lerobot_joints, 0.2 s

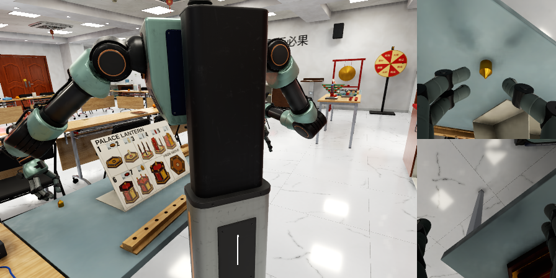R joints -1 40 102 41 -98 -82, 412 -418 834, 0 0 -100, 0 100 0, 126, tips 0 -75 146, 12 74 147, -12 74 147. L joints 15 48 56 63 -101 131, 386 534 810, -18 -39 -90, 91 -41 0, 36, tips 0 27 145, 12 -26 146, -12 -27 146. Torso joints 742. Base. Camera -606 221 1249, 91 -32 -28, -34 -94 -3
{"right_j1.pos": -1.0, "right_j2.pos": 40.1, "right_j3.pos": 102.5, "right_j4.pos": 40.7, "right_j5.pos": -98.5, "right_j6.pos": -82.0, "right_grip.pos": 100, "right_thumb_x.pos": 0.0, "right_thumb_y.pos": -74.9, "right_thumb_z.pos": 145.6, "right_index_x.pos": 11.5, "right_index_y.pos": 73.7, "right_index_z.pos": 146.7, "right_middle_x.pos": -11.5, "right_middle_y.pos": 73.7, "right_middle_z.pos": 146.7, "left_j1.pos": 14.9, "left_j2.pos": 47.8, "left_j3.pos": 56.0, "left_j4.pos": 62.9, "left_j5.pos": -100.6, "left_j6.pos": 131.3, "left_grip.pos": 29, "left_thumb_x.pos": 0.0, "left_thumb_y.pos": 27.1, "left_thumb_z.pos": 144.7, "left_index_x.pos": 11.5, "left_index_y.pos": -26.5, "left_index_z.pos": 146.2, "left_middle_x.pos": -11.5, "left_middle_y.pos": -26.6, "left_middle_z.pos": 146.1, "t1.pos": 741.6, "forward.pos": 0.0, "left.pos": 0.0, "turn_left.pos": 0.0}

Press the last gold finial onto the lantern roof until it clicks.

{"right_j1.pos": -1.0, "right_j2.pos": 40.1, "right_j3.pos": 102.5, "right_j4.pos": 40.6, "right_j5.pos": -98.5, "right_j6.pos": -82.0, "right_grip.pos": 100, "right_thumb_x.pos": 0.0, "right_thumb_y.pos": -74.9, "right_thumb_z.pos": 145.6, "right_index_x.pos": 11.5, "right_index_y.pos": 73.6, "right_index_z.pos": 146.8, "right_middle_x.pos": -11.5, "right_middle_y.pos": 73.6, "right_middle_z.pos": 146.8, "left_j1.pos": 8.1, "left_j2.pos": 49.2, "left_j3.pos": 68.3, "left_j4.pos": 61.0, "left_j5.pos": -97.4, "left_j6.pos": 133.7, "left_grip.pos": 27, "left_thumb_x.pos": 0.0, "left_thumb_y.pos": 28.0, "left_thumb_z.pos": 145.7, "left_index_x.pos": 11.5, "left_index_y.pos": -27.5, "left_index_z.pos": 147.2, "left_middle_x.pos": -11.5, "left_middle_y.pos": -26.6, "left_middle_z.pos": 147.1, "t1.pos": 741.6, "forward.pos": 0.0, "left.pos": 0.0, "turn_left.pos": 0.0}
